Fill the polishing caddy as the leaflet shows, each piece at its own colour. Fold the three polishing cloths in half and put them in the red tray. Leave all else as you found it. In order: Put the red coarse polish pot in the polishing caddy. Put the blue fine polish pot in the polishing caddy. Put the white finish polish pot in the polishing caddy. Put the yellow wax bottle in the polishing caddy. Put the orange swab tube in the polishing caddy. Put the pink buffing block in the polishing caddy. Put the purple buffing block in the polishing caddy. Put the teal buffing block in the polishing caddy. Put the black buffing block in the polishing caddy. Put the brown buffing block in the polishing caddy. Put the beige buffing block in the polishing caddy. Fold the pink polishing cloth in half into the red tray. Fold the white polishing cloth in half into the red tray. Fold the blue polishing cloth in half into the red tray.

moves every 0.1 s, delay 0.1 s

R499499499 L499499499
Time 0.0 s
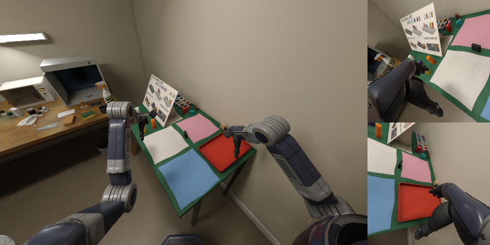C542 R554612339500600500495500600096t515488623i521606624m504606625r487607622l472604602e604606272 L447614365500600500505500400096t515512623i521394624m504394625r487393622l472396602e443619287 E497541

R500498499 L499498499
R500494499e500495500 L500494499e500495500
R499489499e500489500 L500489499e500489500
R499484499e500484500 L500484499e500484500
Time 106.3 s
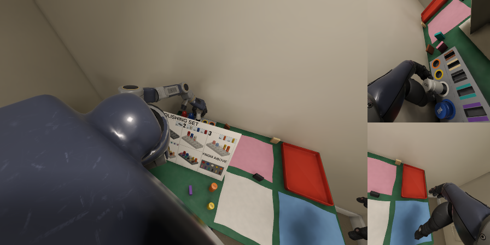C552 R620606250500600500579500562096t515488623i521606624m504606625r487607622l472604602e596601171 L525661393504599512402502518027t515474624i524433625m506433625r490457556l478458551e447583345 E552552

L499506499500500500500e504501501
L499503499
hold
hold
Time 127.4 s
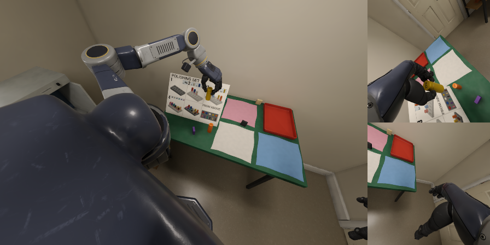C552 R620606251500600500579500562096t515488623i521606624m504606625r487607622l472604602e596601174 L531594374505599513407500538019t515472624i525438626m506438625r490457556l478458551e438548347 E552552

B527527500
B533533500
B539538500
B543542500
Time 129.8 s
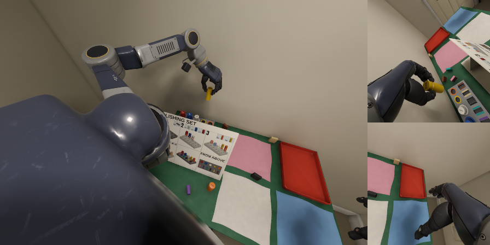C552 R620606250500600500579500562096t515488623i521606624m504606625r487607622l472604602e596601170 L531595374505599513407500538019t514472624i524439626m506438625r490457556l478458551e437548344 E552552

Lt503488497
hold
L500503501
L501508503500499500500
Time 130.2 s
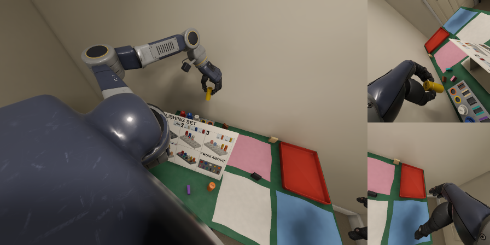C552 R620606250500600500579500562096t515488623i521606624m504606625r487607622l472604602e596601171 L531595374505599513407500538019t515472624i524438626m506438625r490457556l478458551e437548344 E552552

L501512504499498500500
L501512505499497500500
L501513505499497500500
L501514505500497500500
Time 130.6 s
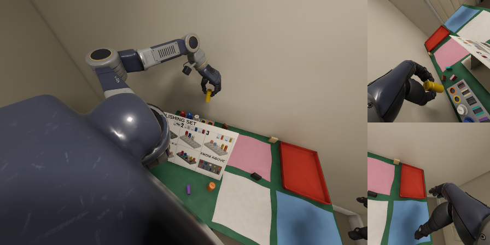C552 R620606250500600500579500562096t515488623i521606624m504606625r487607622l472604602e596601171 L531600376505599512406500535019t515472625i524438626m506438625r490457556l478458551e438550345 E552552

L502516505500497500500t501487496e506505504
L502517506499497500500e505504503
L501519507499497500500
L501521507499497500500
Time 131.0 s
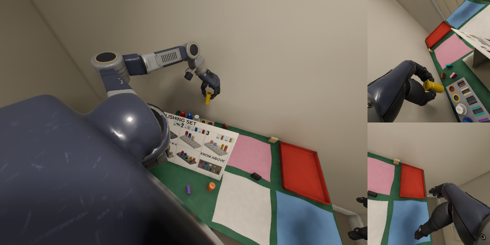C552 R620606250500600500579500562096t515488623i521606624m504606625r487607622l472604602e596601171 L532607379504599511405500531019t514472624i524438626m506438625r490457556l478458551e440553346 E552552

L502522506499496500500
L502523506499496500500
L501523506500497500500
L501524506e507512503
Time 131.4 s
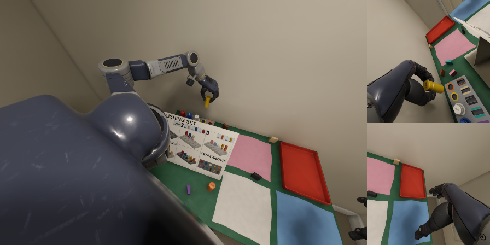C552 R620606250500600500579500562096t515488623i521606624m504606625r487607622l472604602e596601171 L533618382503600509403501525019t514472624i524438626m506438625r490457556l478458551e442561347 E552552

L502524505500499500500e508511503
L501524505e508512503
L501524505
L501523504
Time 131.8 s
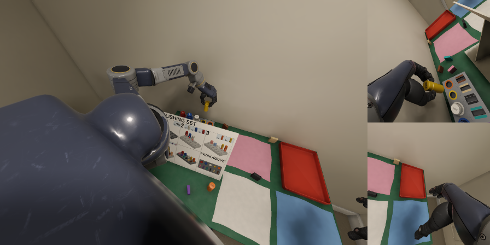C552 R620606250500600500579500562096t515488623i521606624m504606625r487607622l472604602e596601171 L534629385503600509403500524019t514472624i524438626m506438625r490457556l478458551e445566348 E552552

L501521504
L500520503
L500518502
L501516502e507508501
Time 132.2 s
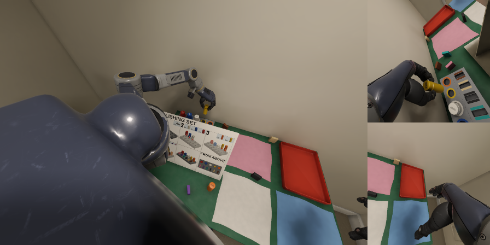C552 R620606250500600500579500562096t515488623i521606624m504606625r487607622l472604602e596601171 L534639387503600509403501524019t514472624i524438626m506438625r490457556l478458551e447573348 E552552

L501515502e507506501
L500514501
L500513501
L500512501
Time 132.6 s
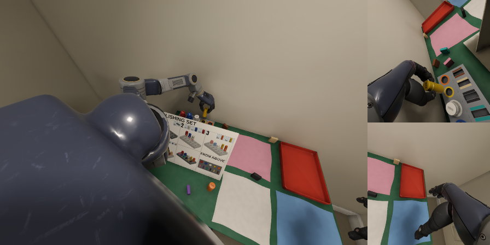C552 R620606250500600500579500562096t515488623i521606624m504606625r487607622l472604602e596601171 L535647388503600509403501524019t514472624i524438626m506438625r490457556l478458551e450576348 E552552

L500508500
hold
hold
L499499498
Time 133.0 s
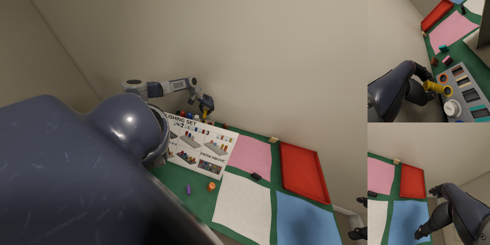C552 R620606250500600500579500562096t515488623i521606624m504606625r487607622l472604602e596601171 L535650389503600509403501524019t514472624i524438626m506438625r490457556l478458551e450578348 E552552

hold
L499500499
L500503499
L500506499
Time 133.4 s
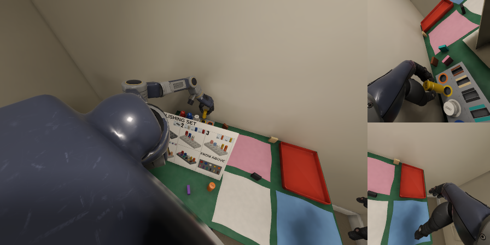C552 R620606250500600500579500562096t515488623i521606624m504606625r487607622l472604602e596601171 L535650389503600509403501524019t514472624i524438626m506438625r490457556l478458551e450578348 E552552

L499509499
L499510499
L499511498501500499500
L499512498e503507499
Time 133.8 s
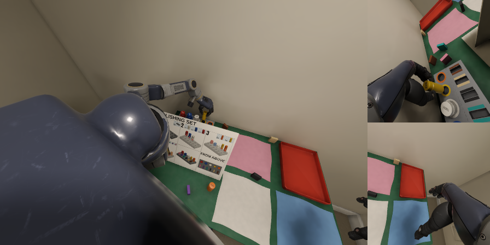C552 R620606250500600500579500562096t515488623i521606624m504606625r487607622l472604602e596601171 L535654389503600509403501524019t514472624i524438626m506438625r490457556l478458551e451581347 E552552

L499512499500500499500e504506499
L499511499
L499509499
L500506499
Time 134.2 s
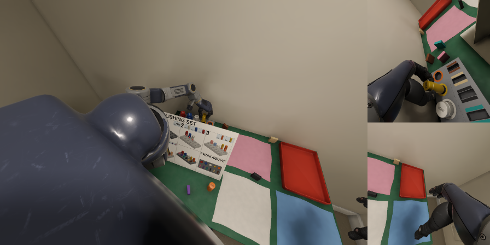C552 R620606250500600500579500562096t515488623i521606624m504606625r487607622l472604602e596601171 L534660389504600509403502524019t514472624i524438626m506438625r490457556l478458551e452585346 E552552

hold
hold
L499499499
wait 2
L500501499
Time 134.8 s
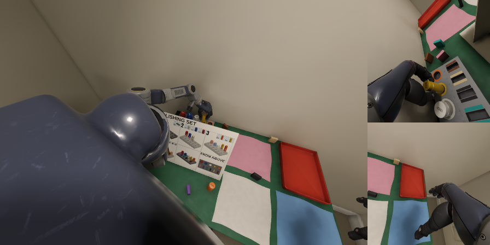C552 R620606250500600500579500562096t515488623i521606624m504606625r487607622l472604602e596601171 L534661389504599509403502524019t514472624i524438626m506438625r490457556l478458551e453585346 E552552

L500502499
L500502499
L500502499
L500503499
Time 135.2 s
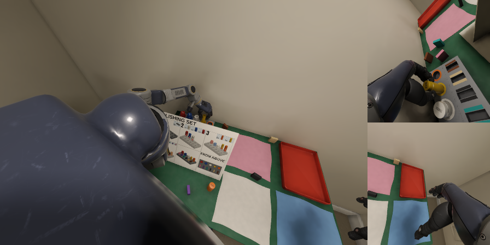C552 R620607250500600500579500562096t515488623i521606624m504606625r487607622l472604602e596601171 L534663389504600509403502524019t514472624i524438626m506438625r490457556l478458551e453586346 E552552

L500503499
L499503499
L499502499
L499502499
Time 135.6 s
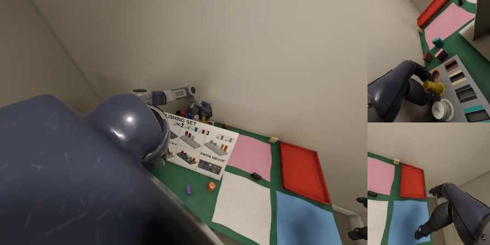C552 R620607250500600500579500562096t515488623i521606624m504606625r487607622l472604602e596601171 L534664389504600509403502524019t514472624i524438626m506438625r490457556l478458551e454587346 E552552

L500503499
L500503499t502487497i498510497
L500502499
L499502499
